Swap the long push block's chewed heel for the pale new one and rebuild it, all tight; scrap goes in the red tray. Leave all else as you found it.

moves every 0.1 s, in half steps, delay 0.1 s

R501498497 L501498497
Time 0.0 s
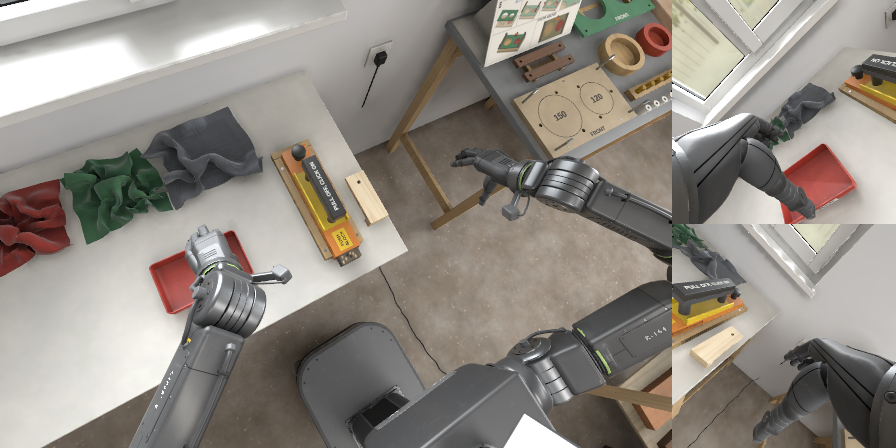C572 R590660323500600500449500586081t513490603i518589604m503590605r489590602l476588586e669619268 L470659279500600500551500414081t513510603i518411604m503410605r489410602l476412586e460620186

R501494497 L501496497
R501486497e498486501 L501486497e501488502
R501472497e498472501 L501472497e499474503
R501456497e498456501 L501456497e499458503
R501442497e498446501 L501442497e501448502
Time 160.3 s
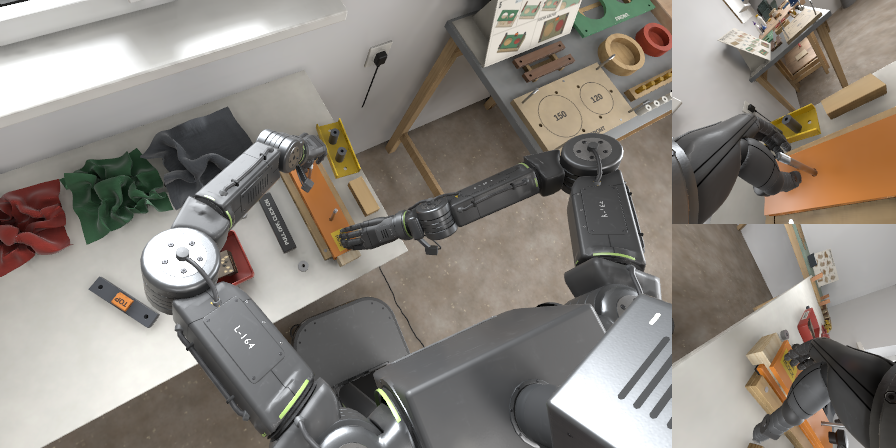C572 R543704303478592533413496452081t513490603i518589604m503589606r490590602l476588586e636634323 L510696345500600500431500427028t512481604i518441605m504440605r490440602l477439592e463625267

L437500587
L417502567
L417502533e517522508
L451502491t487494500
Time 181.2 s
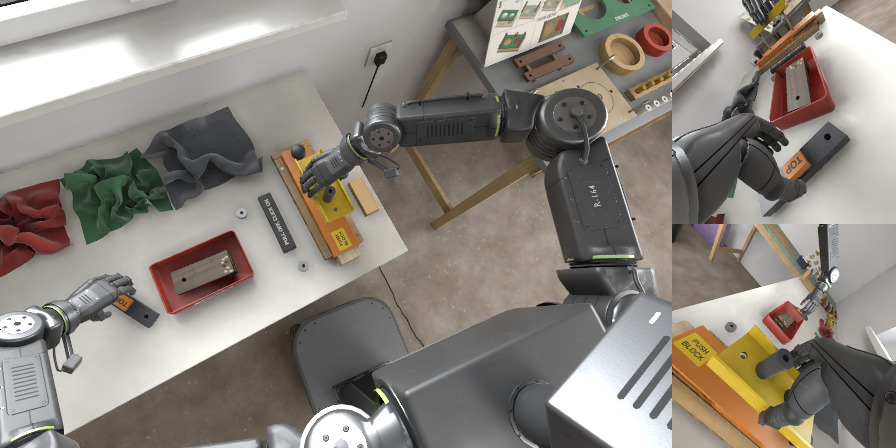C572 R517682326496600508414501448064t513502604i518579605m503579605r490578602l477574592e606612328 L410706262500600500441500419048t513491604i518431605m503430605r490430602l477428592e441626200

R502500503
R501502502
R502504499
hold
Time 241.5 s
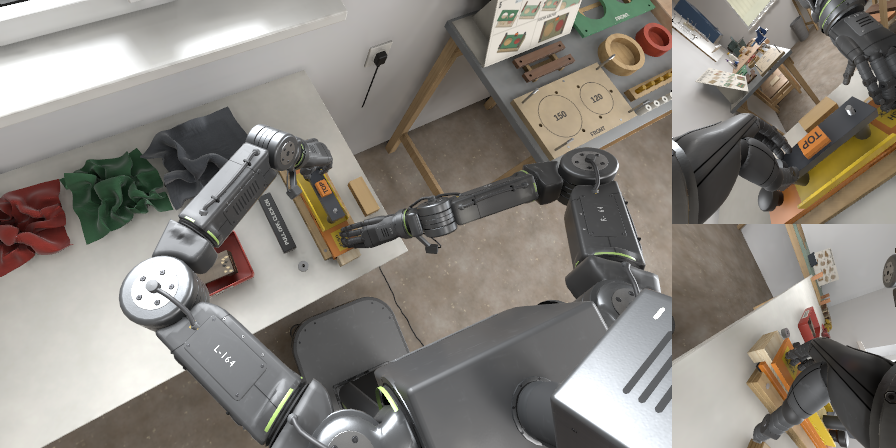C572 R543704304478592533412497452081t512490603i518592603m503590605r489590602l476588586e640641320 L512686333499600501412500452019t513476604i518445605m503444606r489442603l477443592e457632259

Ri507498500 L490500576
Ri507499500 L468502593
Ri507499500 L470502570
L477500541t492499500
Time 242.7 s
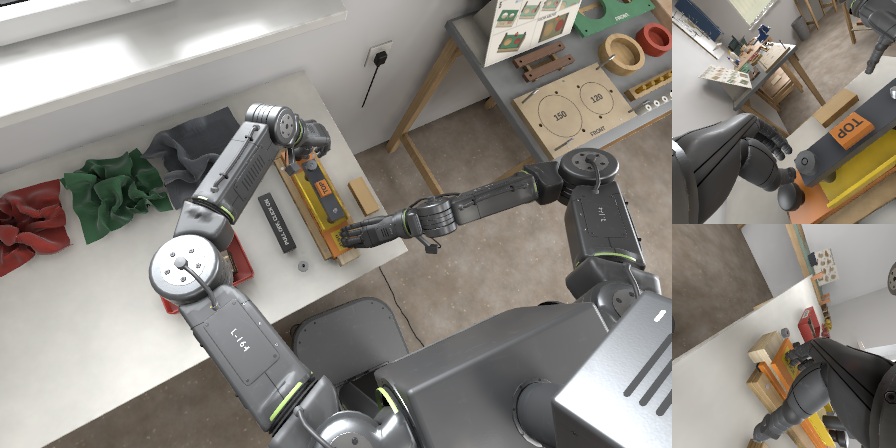C572 R543704304478592533412497452081t512490603i518592603m504589605r489590602l476588586e640641320 L510686345500600500412500452017t510475604i518446605m503445605r490445602l477443592e464633267

L461500495
L478500462
Ri507498500 L507500426t501500500e454492451
Ri507498500 L539498403
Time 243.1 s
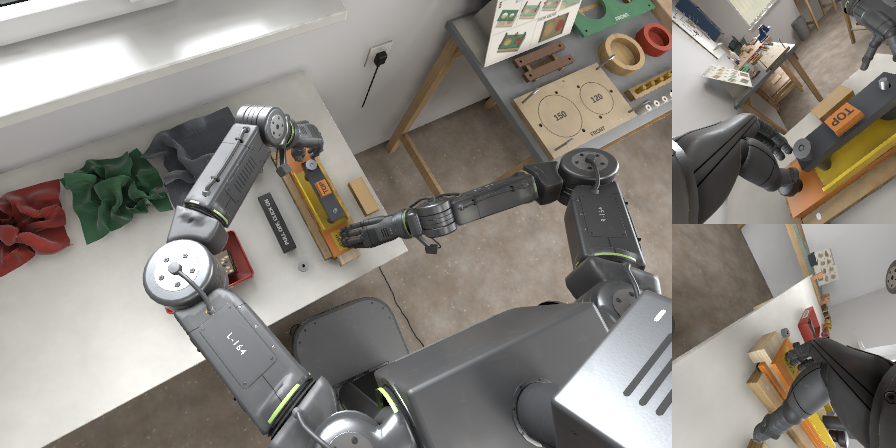C572 R543704304478592533412497452081t512490603i518592603m504589605r489590602l476588586e640641320 L506686343500600500412500452018t512476604i518445605m503445605r490445602l477443592e463633265

Ri507498500 L557500408
L554500448i501507499
L534500504i500502500m501505499
L495498565m500501500
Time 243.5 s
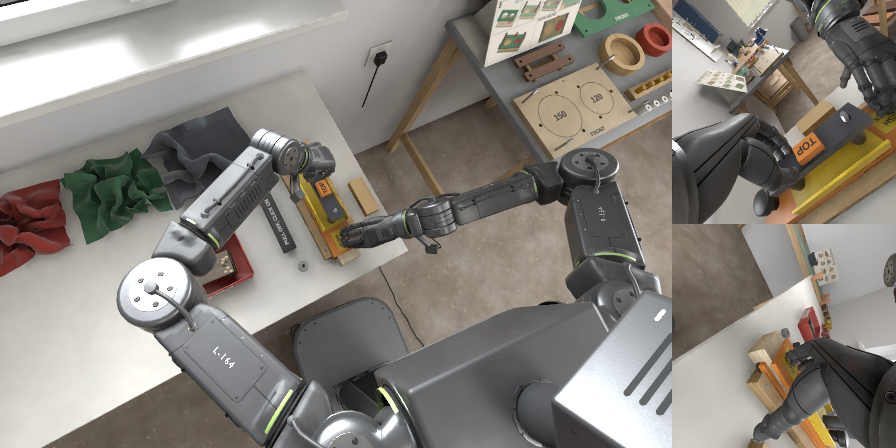C572 R543704304479592533412497452081t512490603i518591603m504589605r489590602l476588586e640641320 L513686332499600501412500452018t513476604i518446605m503445605r490444602l477443592e456632258

L471500594i500499500
Ri507499500 L467500577
Lt493499500
L483502525t485499501
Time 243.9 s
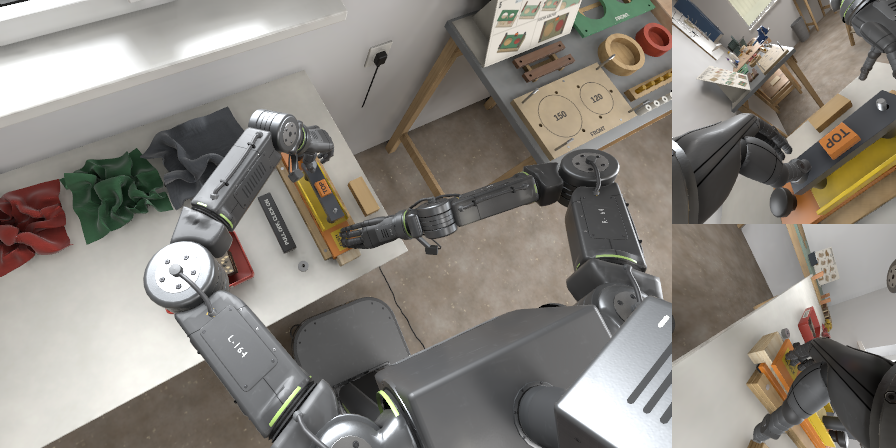C572 R543704304479592533412497452081t512490603i517591603m504589605r489590602l476588586e640641320 L511686342500600499412500452020t531477604i518445605m503446605r490445602l477443592e463633265

Ri508499500 Lt477498501
Ri509499500 Lt473497501
Ri509499500 Lt470496500
Ri509499500 Lt468495499
Lt466494498
L498502504500500500500t464494498
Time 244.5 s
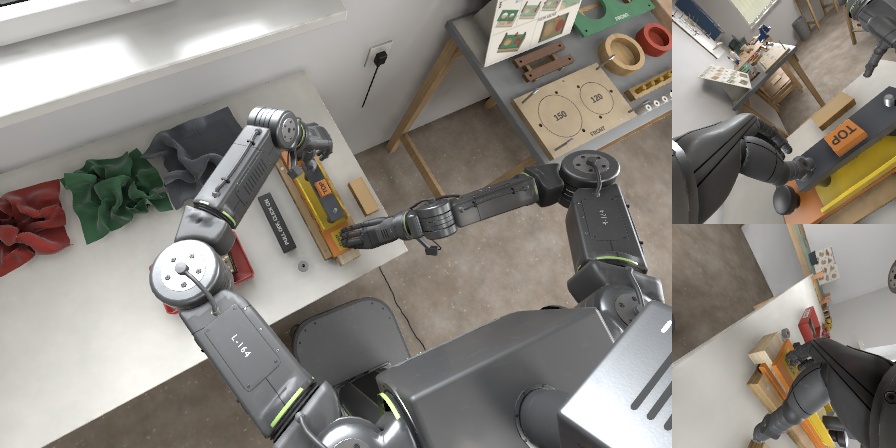C572 R543704304479592534412497452081t512490603i517591603m503589605r489590602l476588586e640641320 L511686343500600499413500451021t534479603i518445605m503446605r490445602l477443592e464633266

Ri510499500 L496502505t464493498
Lt464492497
Lt465491496
hold
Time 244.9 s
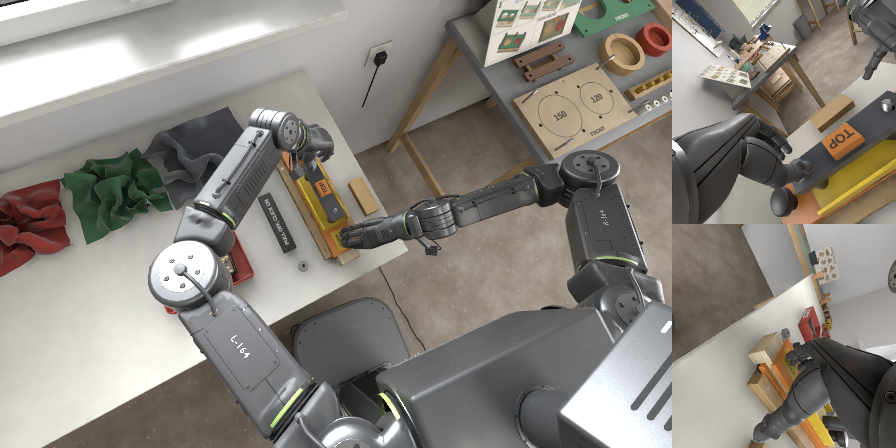C572 R543704304479592534412497452081t512490603i517591603m504589605r489590602l476588586e640641320 L512686342500600498413499451022t529480604i518445605m503446605r490445602l477443592e464633266

Lt469491496
Ri511499499 Lt469492496i500499500m500498500r500499500l500499500
L487502516t466497496i500493500m500493500r500493500l500494500
L484502520506504501500t468503497i500490500m500489500r500489500l500490500
L483502521t464504496
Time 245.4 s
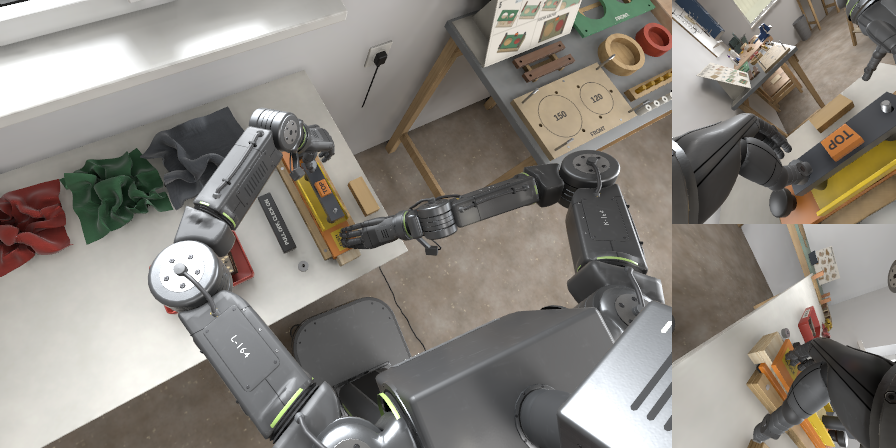C572 R543704304479592534412497452081t512490603i517591603m504589605r489590602l476588586e640641320 L512686342500600498413499450027t528481604i518441605m503441605r490440602l477439592e464633266

Lt467505497
L480500518t463504496r500499500
Lt467505498
Ri510498500 Lt463505497
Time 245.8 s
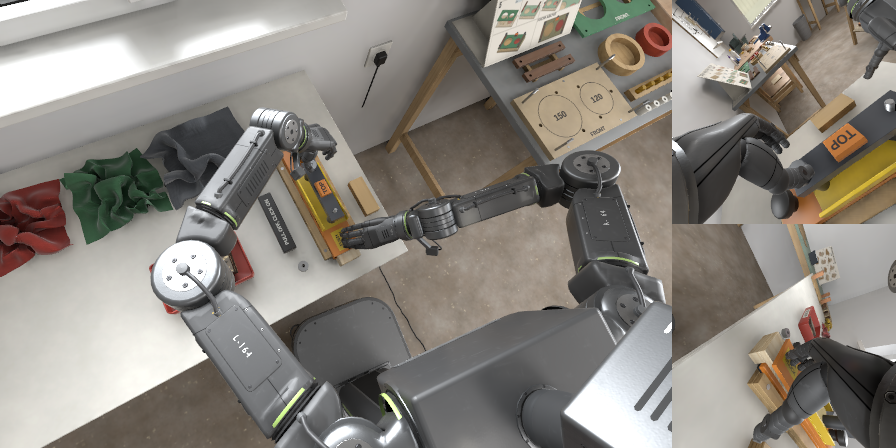C572 R543704304479592534412497453081t512490603i518592603m504589605r489590602l476588586e640641320 L512686343500600499413499451037t529484603i518435605m503434605r490434602l477433592e464634266

Ri510498500 Lt466506498
Ri510498500 L481490515t466507498
Ri510498500 L481474515t462506497
L479452502t462507497
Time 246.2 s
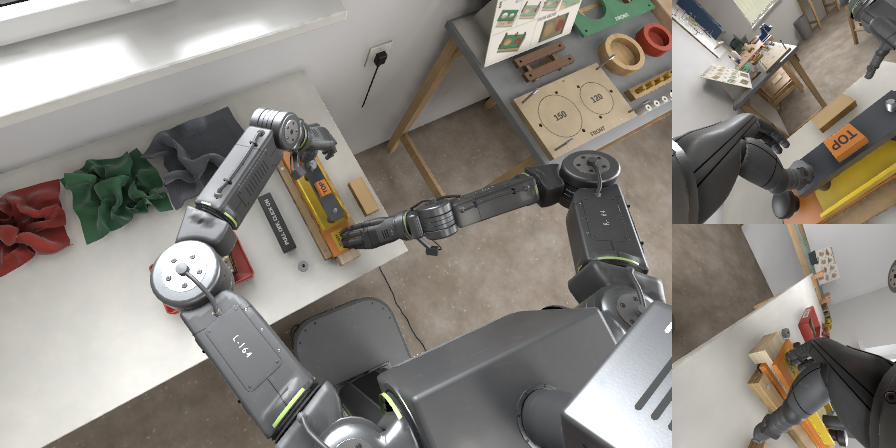C572 R543704304479592534412497452081t512490603i518592603m504589605r489590602l476588586e640641320 L512685343500600499413500450040t529487603i518435605m503434605r490434602l477432592e464634266

L490438473t483501498
Ri508498500 L496438428t511498503
Ri506497500 L497454387t517496504e432470425
L495476362t514496502
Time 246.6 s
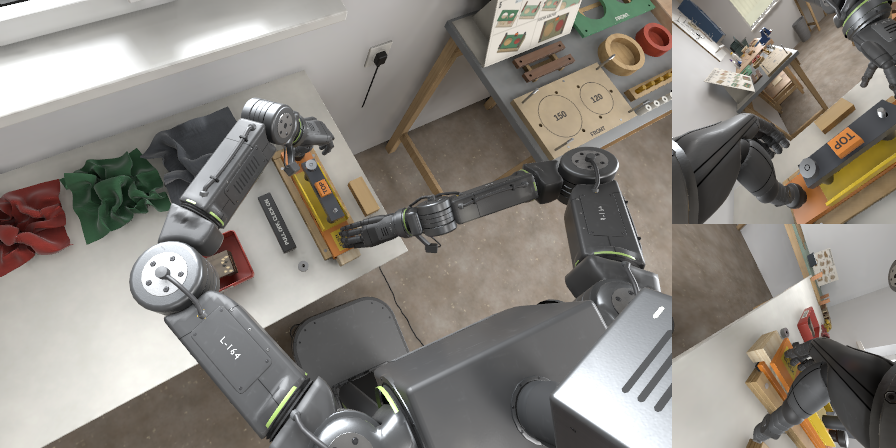C572 R543704304478592532412496452081t512490603i520592603m504589605r489590602l476588586e640641320 L509677340500600500412500452043t502490603i518435605m503434605r490434602l477432592e460630264

Ri506497500 L494492349
Ri506497500 L493502344
L493508344t501500500
L494526349
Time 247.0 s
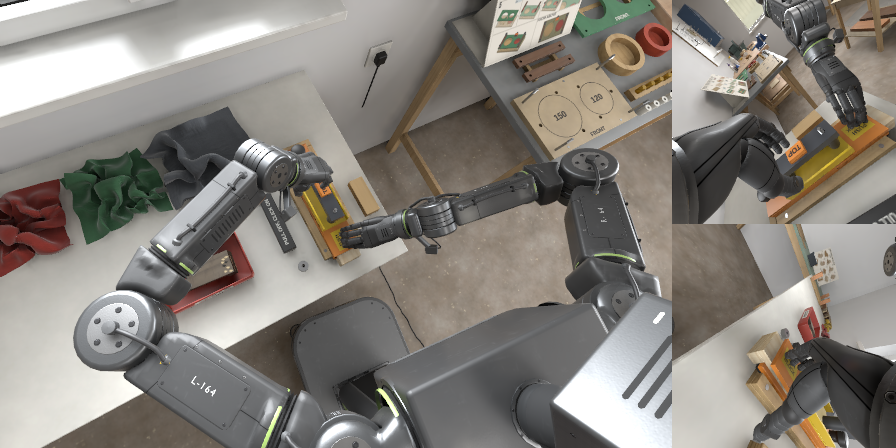C572 R543704304478592533412496452081t512490603i519591603m504589605r489590602l476588586e640641320 L508675318499600501412500452040t512487604i518435605m503434605r490434602l477432592e449627248

L495548357
Ri506497500 L496576371e477512403
L497600387
L499614407
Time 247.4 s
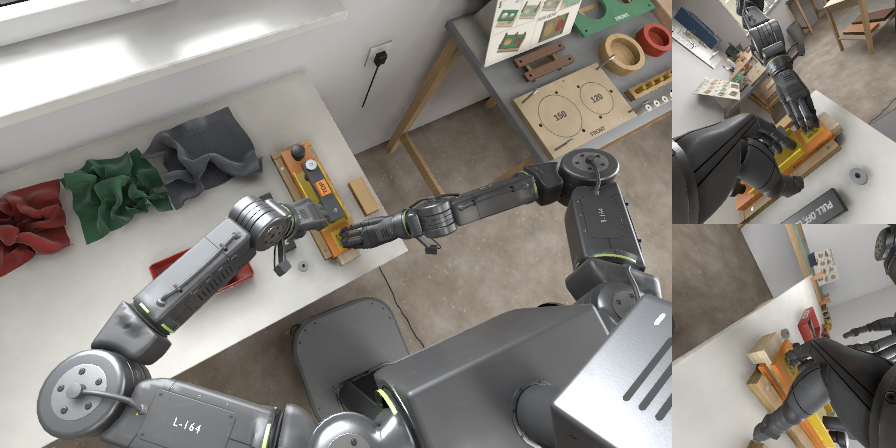C572 R543704304478592533412497452081t512490603i519591603m504589605r489590602l476588586e640641320 L507683296499600501412500452040t512487604i518435605m503434605r490434602l477432592e442628230

Ri506498500 L499618429
L500606452
L499584472
Ri505498500 L500558486
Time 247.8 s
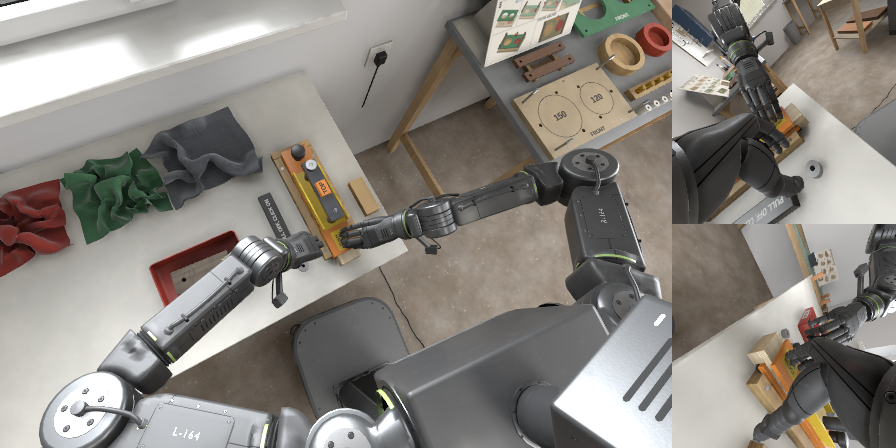C572 R543704304478592533412497452081t512490603i518591603m504589605r489590602l476588586e640641320 L507700286500600500412500452040t512487604i518435605m503434605r490434602l477432592e442633221

L501532494
L501516497
hold
hold
